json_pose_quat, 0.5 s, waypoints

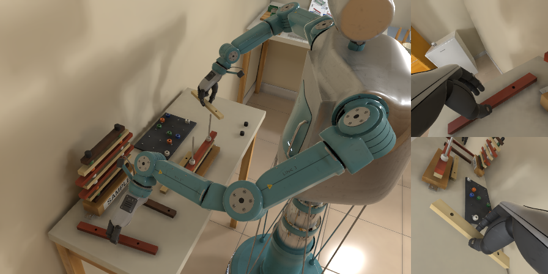R 419 -340 77, 0 -1 -100, 77 63 -1, 8, tips 15 30 124, 15 61 125, 6 44 65. L 606 298 52, 23 -5 -97, -20 -98 0, 34, tips 15 -23 124, 21 -71 126, 4 -71 125. Camera 353 841 892, 4 -76 -65, -99 -10 6
{"right": {"position": [0.419, -0.340, 0.077], "rotation": [0.001, 0.427, 0.904, -0.004], "gripper": 0.008, "thumb": [0.015, 0.030, 0.124], "index": [0.015, 0.061, 0.125], "middle": [0.006, 0.044, 0.065]}, "left": {"position": [0.606, 0.298, 0.052], "rotation": [0.010, 0.988, -0.102, 0.120], "gripper": 0.034, "thumb": [0.015, -0.023, 0.124], "index": [0.021, -0.071, 0.126], "middle": [0.004, -0.071, 0.125]}}

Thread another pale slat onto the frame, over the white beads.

{"right": {"position": [0.433, -0.243, 0.146], "rotation": [0.000, 0.588, 0.809, -0.004], "gripper": 0.000, "thumb": [0.016, 0.045, 0.120], "index": [0.018, 0.046, 0.120], "middle": [0.006, 0.045, 0.063]}, "left": {"thumb": [0.016, -0.023, 0.124]}}
